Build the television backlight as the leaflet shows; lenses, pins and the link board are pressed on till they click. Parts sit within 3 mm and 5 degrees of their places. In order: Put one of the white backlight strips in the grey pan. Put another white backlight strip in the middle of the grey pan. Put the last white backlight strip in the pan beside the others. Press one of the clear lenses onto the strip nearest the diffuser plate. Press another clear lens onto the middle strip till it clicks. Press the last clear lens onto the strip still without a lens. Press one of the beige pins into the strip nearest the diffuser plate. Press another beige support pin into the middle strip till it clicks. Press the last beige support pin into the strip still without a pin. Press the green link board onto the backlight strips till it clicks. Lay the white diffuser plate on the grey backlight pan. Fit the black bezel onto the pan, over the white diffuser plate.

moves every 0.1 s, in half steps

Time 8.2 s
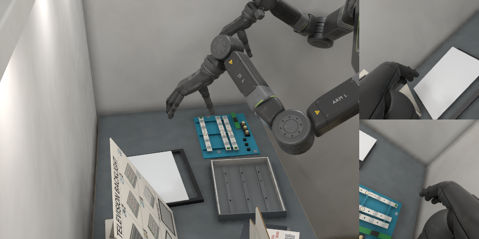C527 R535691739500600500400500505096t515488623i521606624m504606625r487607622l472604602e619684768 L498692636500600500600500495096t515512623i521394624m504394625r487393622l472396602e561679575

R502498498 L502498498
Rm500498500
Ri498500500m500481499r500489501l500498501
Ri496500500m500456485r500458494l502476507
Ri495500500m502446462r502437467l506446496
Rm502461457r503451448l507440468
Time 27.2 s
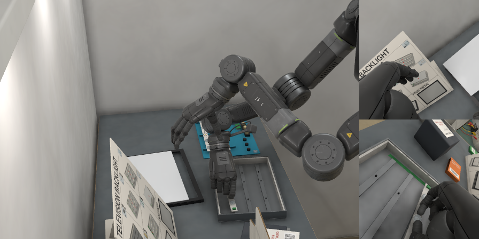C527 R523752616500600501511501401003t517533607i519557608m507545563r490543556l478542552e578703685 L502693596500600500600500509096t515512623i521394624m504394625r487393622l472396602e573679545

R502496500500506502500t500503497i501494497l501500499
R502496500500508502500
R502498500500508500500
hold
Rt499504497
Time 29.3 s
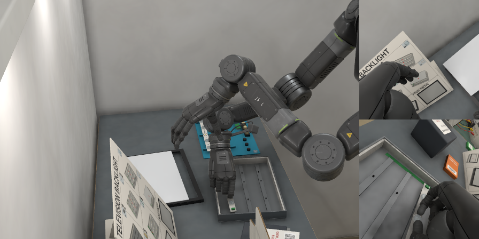C527 R522752616499600501506501400003t517533607i519557609m507545563r490543556l478542551e579703686 L502693596500600500600500509096t515512623i521394624m504394625r487393622l472396602e573679545

R502496500
hold
hold
R504498500500504500500
R504498500498506500500
R504500500496508500500
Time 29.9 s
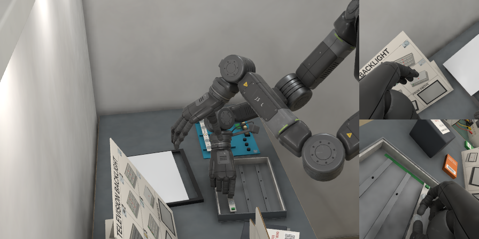C527 R523752616500600501504501400003t517533607i519557609m507545563r490543556l478542551e580704686 L502693596500600500600500509096t515512623i521394624m504394625r487393622l472396602e573679545

R502498500496506500500
R502498500498504500500
R502498500
hold
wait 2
R502500500
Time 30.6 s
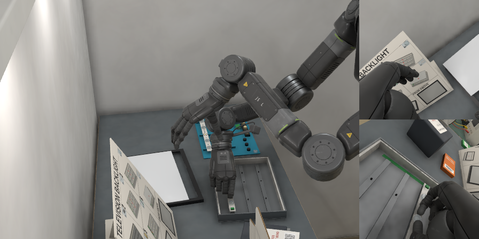C527 R523752616500600499501499400003t517533607i519557609m507545563r490543556l478542551e581705687 L502693596500600500600500509096t515512623i521394624m504394625r487393622l472396602e573679545

R502502500
R502506500
R502506500
R502506500
R502504500
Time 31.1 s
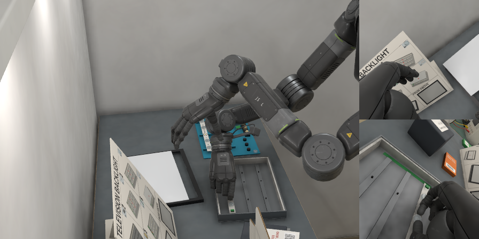C527 R523754616500600499501499400003t517533607i519557609m507545563r490543556l478542551e581705686 L502693596500600500600500509096t515512623i521394624m504394625r487393622l472396602e573679545

hold
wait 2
Rt500502498i500497498
Rt500499500i500499500
Ri500501500
Rt500498500i500502500
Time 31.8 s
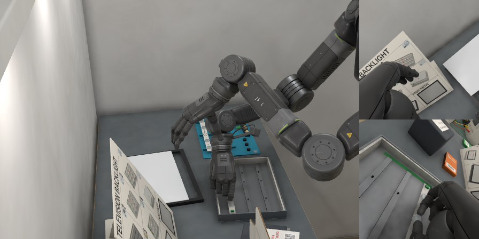C527 R523754616500600499501499400004t517532607i519557608m507545563r490543556l478542551e581705686 L502693596500600500600500509096t515512623i521394624m504394625r487393622l472396602e573679545

Rt500497500i500503500
Rt500497500i500504500
Rt500496500i499509500m500499504r500498503l500499503
Rt500499500i498509500m500500506r500499503
R502498500i498508500m500500506r500498507l501498506
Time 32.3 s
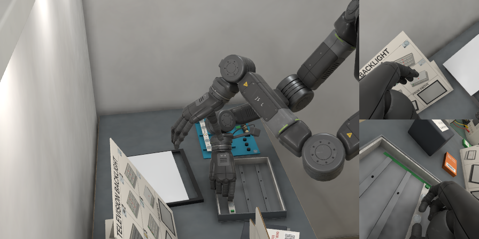C527 R523754616500600499501499400012t517528607i518565607m507544567r490542559l478541553e581705686 L502693596500600500600500509096t515512623i521394624m504394625r487393622l472396602e573679545

Rm499500506r500499505l500499504
Rm499499505r500500503l500500503
Rr500500502l500500502
Rm500500502r500500502
Ri499503502
R502494496r500500501l501500501
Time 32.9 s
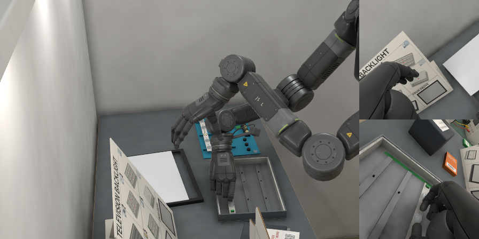C527 R523754616500600499501499400011t517528607i517566607m506543574r490541565l478540558e581705686 L502693596500600500600500509096t515512623i521394624m504394625r487393622l472396602e573679545

R502490496r500499501
R502486498i499503502
R500482500i500498500
R500480502
R502478500i500497499
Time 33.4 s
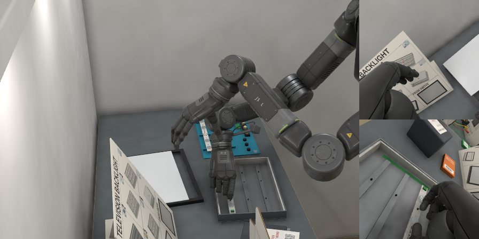C527 R523751616500600499501499400012t517528607i517568608m506543574r490540566l479540559e581704687 L502693596500600500600500509096t515512623i521394624m504394625r487393622l472396602e573679545

R502466504i500498499
R501444508
R501432534
R505438573500498500500
R504458609502496500500
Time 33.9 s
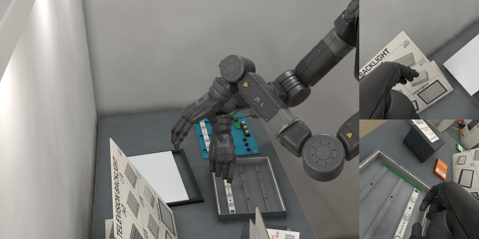C527 R523740622499600499501499400011t517529607i517566608m506543574r490540566l479540559e580703693 L502693596500600500600500509096t515512623i521394624m504394625r487393622l472396602e573679545

R505476627
R504490635502496498500
R506498635502496498500
R504498635502496498500
R506498633502496500500
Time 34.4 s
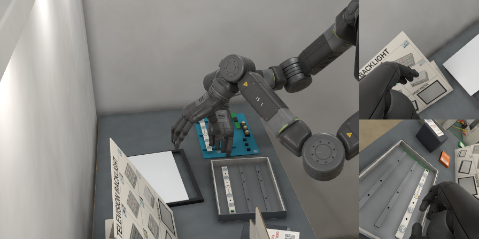C527 R524737654500600501505501400011t517529607i517566608m506543574r490540566l479540559e586700714 L502693596500600500600500509096t515512623i521394624m504394625r487393622l472396602e573679545

R504498635502496500500
R504500633502496500500
R504500631502496498500
R504506631502496498500
R505514621502496500500
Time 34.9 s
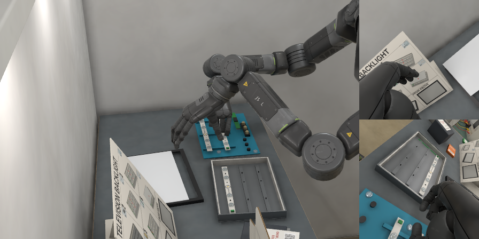C527 R524737687500600502508502400011t517529607i517566608m506543574r490540566l479540559e593693729 L502693596500600500600500509096t515512623i521394624m504394625r487393622l472396602e573679545

R504528603502496500500
R505542573
R501550536
R501542510
hold
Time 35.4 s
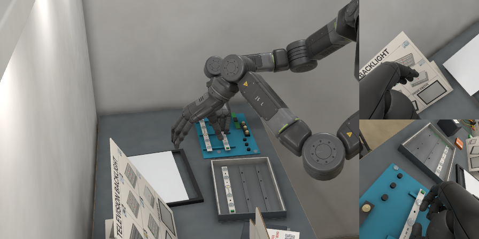C527 R525746703500600502510502401011t517529607i517566608m506543574r490540566l479540559e594692732 L502692596500600500600500509096t515512623i521394624m504394625r487393622l472396602e573679545

hold
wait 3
R502498498
hold
R502498496
hold
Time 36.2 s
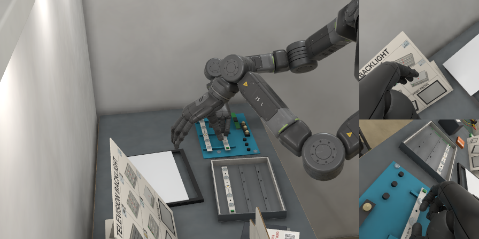C527 R525748702500600502510502401011t517529607i517566608m506543574r490540566l479540559e594692732 L502693596500600500600500509096t515512623i521394624m504394625r487393622l472396602e573679545

hold
hold
R500506498
R498516500
R498522500502500500500
R500520500
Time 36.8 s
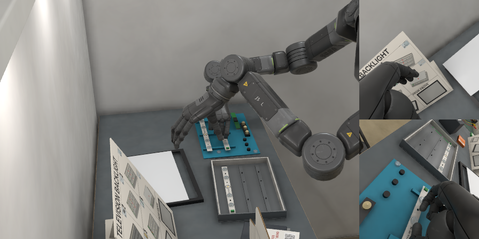C527 R524751702500600503510503401011t517529607i517566608m506543574r490540566l479540559e594693730 L502693596500600500600500509096t515512623i521394624m504394625r487393622l472396602e573679545

R500516500
R502512500
R502506498
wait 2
Ri500500501
hold
Rt500504500i500496501
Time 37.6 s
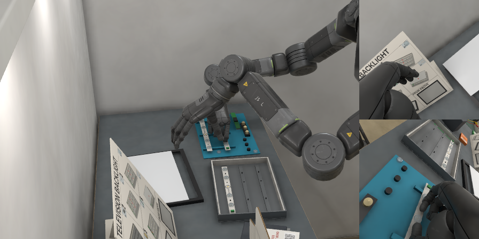C527 R524753702500600503510503401011t517529607i518565607m506543574r490540566l479540559e593694729 L502693596500600500600500509096t515512623i521394624m504394625r487393622l472396602e573679545

hold
Rt501504499i501495500
Ri501495500
Rt500498499i500495500
Rt500497500i500496501
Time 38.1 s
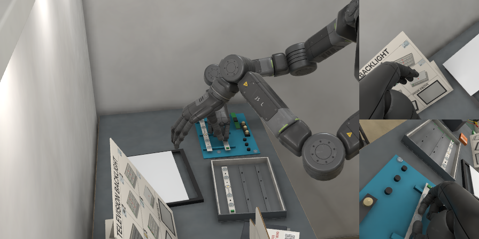C527 R524754703500600503510503401004t517532606i518559607m506543574r490540566l479540559e593694729 L502693596500600500600500509096t515512623i521394624m504394625r487393622l472396602e573679545

Ri500496501
Ri500496500
Rt500502499i500499499
Rt501505498i501498498m500500498r500501498l500500499
Rm500500497r500500497l500500497
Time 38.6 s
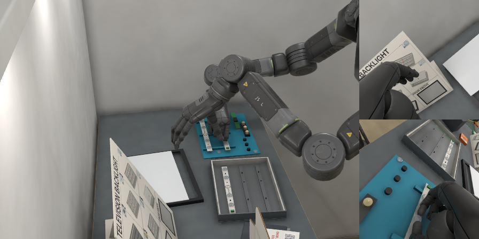C527 R524754703500600503510503401004t517532606i519557607m506544573r490540565l479540558e593694729 L502693596500600500600500509096t515512623i521394624m504394625r487393622l472396602e573679545

Rt501504498i501496498m500500497r500500497
R502498498i500494497m500500497r500500497l500500498
R502494498t500504498m500500497r500500497l501501498
R502488498i501493497m500500497r500500497l501501498
R502482498
